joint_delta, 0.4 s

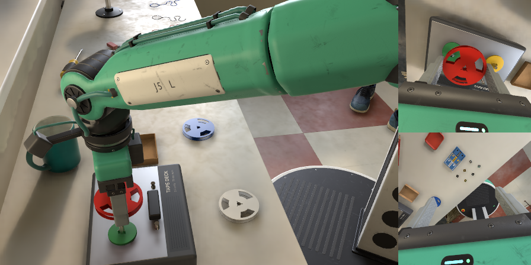R joints 114 6 -91 76 -67 97 -109, 574 72 359, 0 0 -100, 0 -100 0, 110. L joints 33 111 -55 109 100 -65 45, 356 640 109, 1 1 -100, 67 -74 0, 75. Torso joints 536. Camera 56 968 576, 34 -71 -62, -90 -44 1

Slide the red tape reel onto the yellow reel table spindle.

L502476529514482472363491
